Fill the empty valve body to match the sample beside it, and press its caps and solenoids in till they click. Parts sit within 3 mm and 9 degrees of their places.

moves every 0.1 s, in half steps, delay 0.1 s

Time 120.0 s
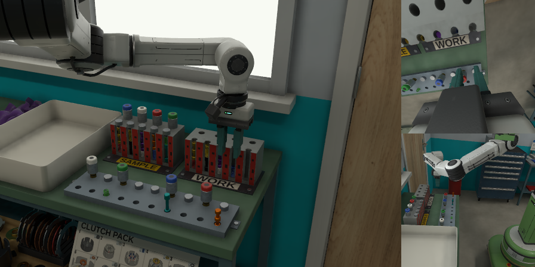C526 R520627481500600500593500463027e437562479

R478530394e485530482
R479536402
R481540418
R487542447
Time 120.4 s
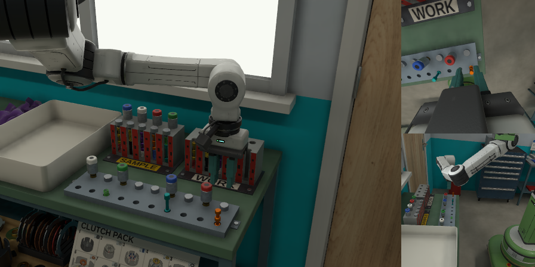C526 R515634459500600500593500463027e434569475

R495538478
R499526496
R500516498500502500500
hold
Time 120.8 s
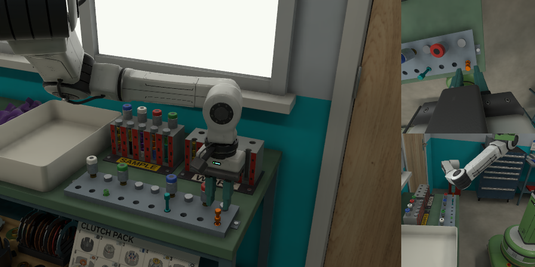C526 R513642452500600500593500463027e433574471

hold
hold
hold
R500506502
R500514502
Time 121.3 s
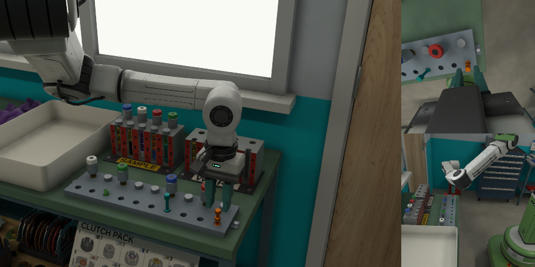C526 R513643452500600500593500462027e433574471

R498522500
R498522498
R500514500
hold
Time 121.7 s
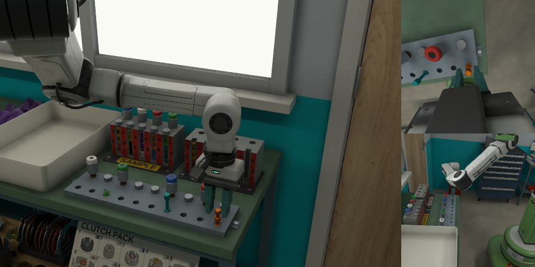C526 R513647452500600500593500463027e433576470

hold
R500498498500500500483
hold
hold
R500500500
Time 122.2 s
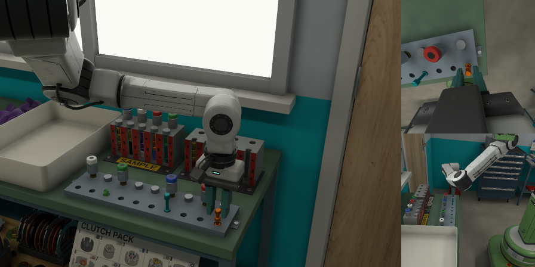C526 R513647452500600500593500463019e433576470

hold
hold
R500496500
R500478502e501486510
R501456508
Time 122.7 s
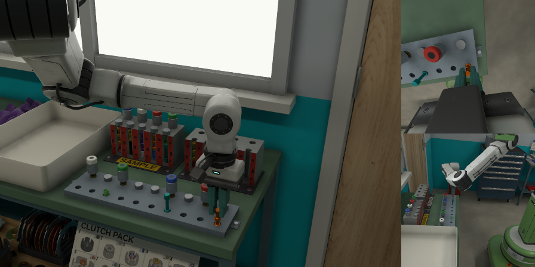C526 R513646452500600500593500463013e433576470

R509444537
R518444570
R520448592
R521452598e514456526
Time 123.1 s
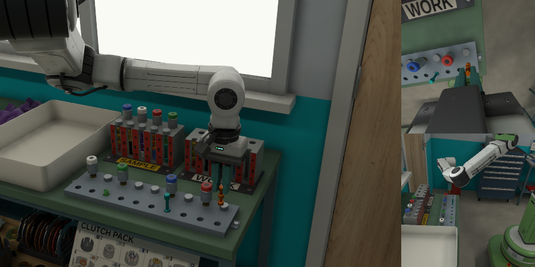C526 R516635463500600500593500463013e434570474

R524454602e520454528
R524456602e524458525
R524456602e527462521
R524454600e529462518
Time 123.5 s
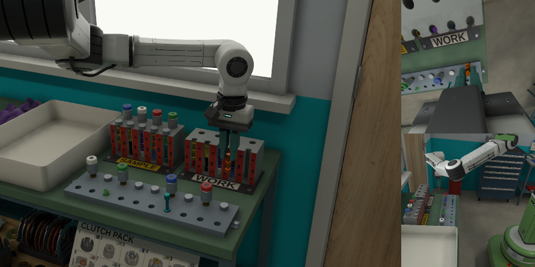C526 R521625487500600500593500462013e439559481

R523458596e533462518
R520466586e532468514
R514488561e525482507
R507510533
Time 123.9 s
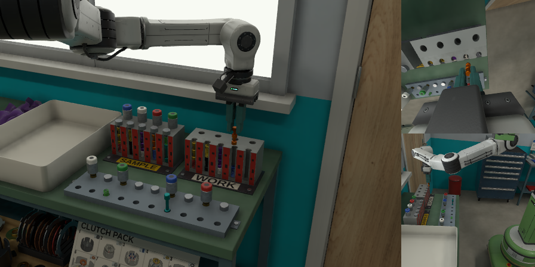C526 R525618503500600500593500463013e444553483

R502520512
R501514504
R502506500
hold
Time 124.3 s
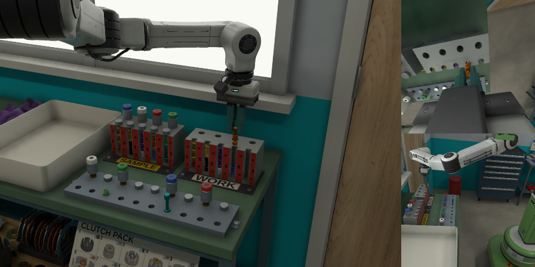C526 R526621506500600500593500463013e447554483

hold
hold
R498502498
R498506498
R500514498
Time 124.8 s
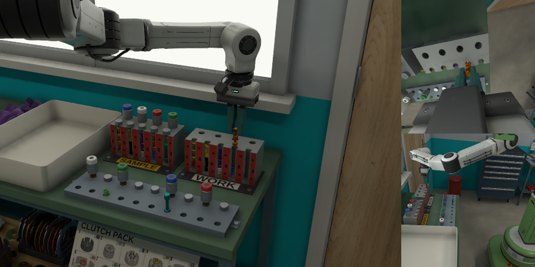C526 R526622506500600500593500463013e447554483

R500522498
R500528498
R500532500
R500534500
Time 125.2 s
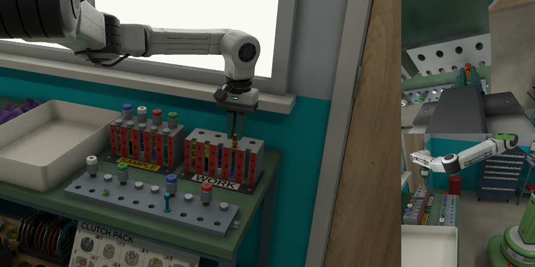C526 R526627505500600500593500463013e447556482

R500530500
R500518498
R500506500
hold
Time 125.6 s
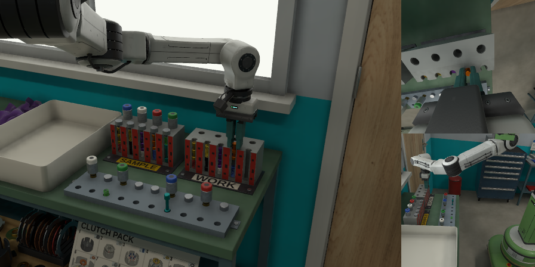C526 R526632505500600500593500463013e448559481

hold
R500498500500500500506
hold
hold
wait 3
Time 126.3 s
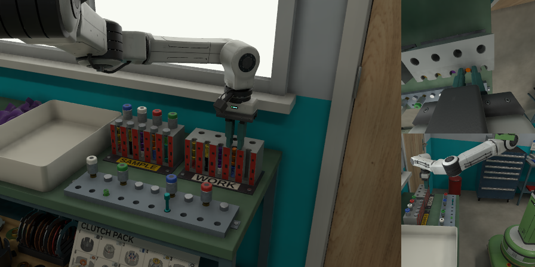C526 R526632505500600500593500462019e448559481

R498488498
R493468493
R477462477500500500508e465484507
R451478450e433496499
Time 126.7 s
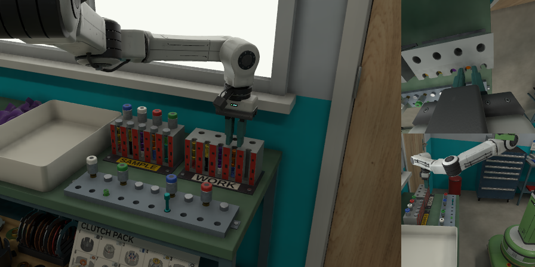C526 R525629505500600500593500463019e447558481

R430498429e416512487
R421510420e410520478
R419516420e412520474
R420518418
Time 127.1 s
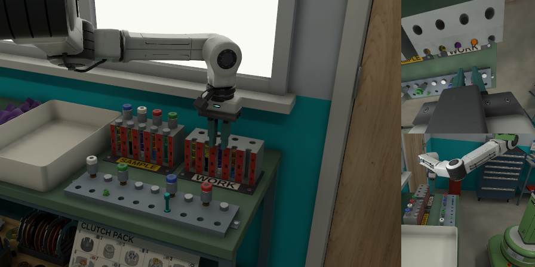C526 R512627492500600501593500462025e431559479

R421516420
R420516418
R423522422e424514458
R428528429e432510459
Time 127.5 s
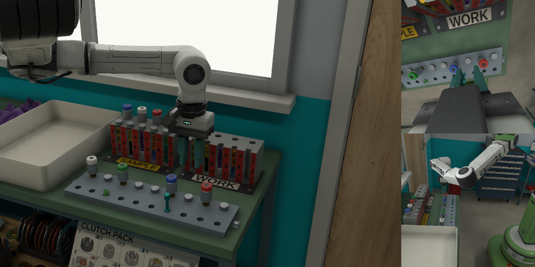C526 R495631475500600500593500463027e413564471

R447534449e451510466
R472538471e477514477
R490534489
R497522496
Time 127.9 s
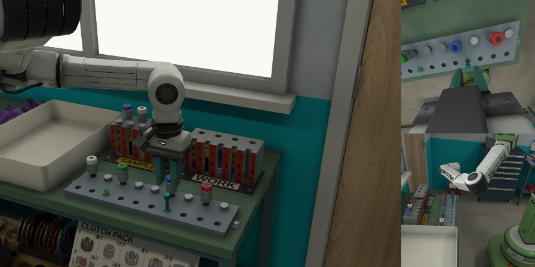C526 R484637464500600500593500462027e402566464

R500510500
hold
hold
hold
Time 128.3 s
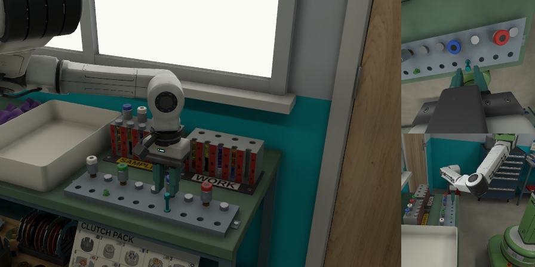C526 R484641464500600500593500463027e402568463

R500508500
R498516500
R498520500500498500500
R500520500
R502514500
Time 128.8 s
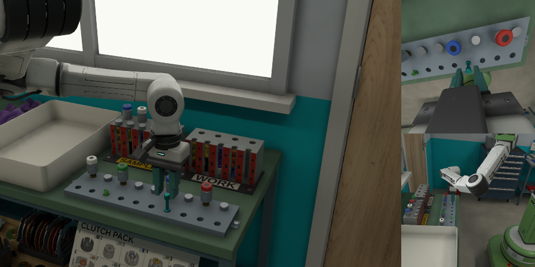C526 R484643464500600500593500463027e402569463

hold
hold
R500498500500500500483
hold
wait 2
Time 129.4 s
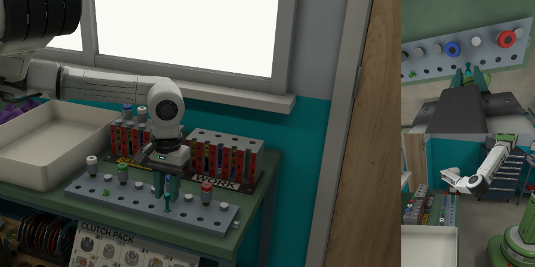C526 R484645464500600500593500463027e403570462

hold
hold
R500496500
R500478500
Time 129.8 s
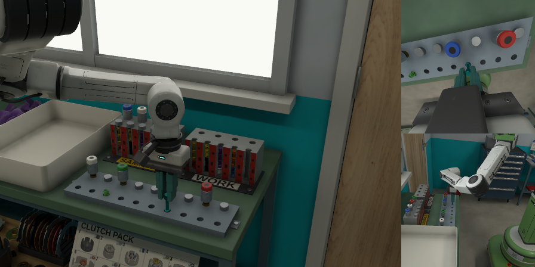C526 R484645464500600500593500463013e403570462

R502454502
R518430512
R536420525e530466540
R558432545
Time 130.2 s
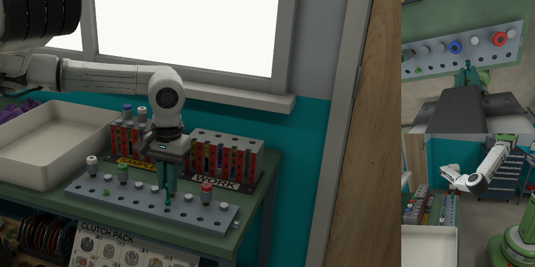C526 R485636465500600500593500463013e403567465

R574452559
R585466563
R587470563e586480541
R587472565e588476537
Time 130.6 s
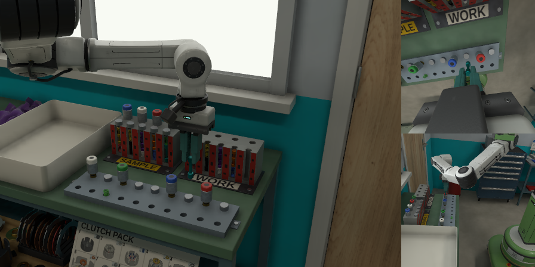C526 R500625476500600500593500463013e417562474

R588472567e587472533
R588474567
R587474565
R581474562
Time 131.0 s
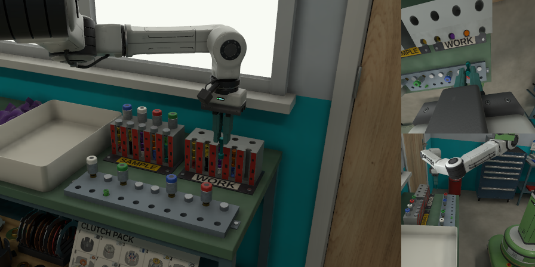C526 R518619490499600499593500463013e436557481

R572480557
R550500540
R527518521
R507522509
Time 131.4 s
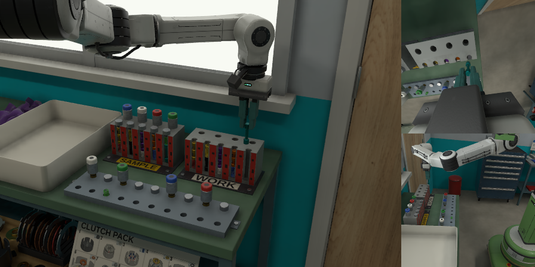C526 R534617501500600499593500463013e454553483

R501514504
R500506500
hold
hold
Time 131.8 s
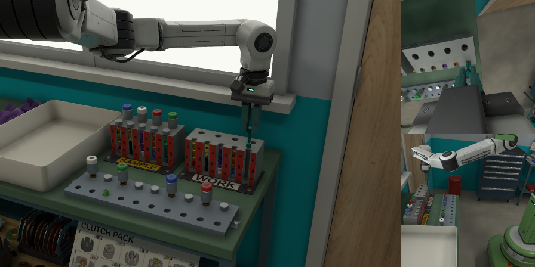C526 R534619502500600500593500463013e454554483

hold
R500504498e500494502
R500508498
R500514498
R500522498
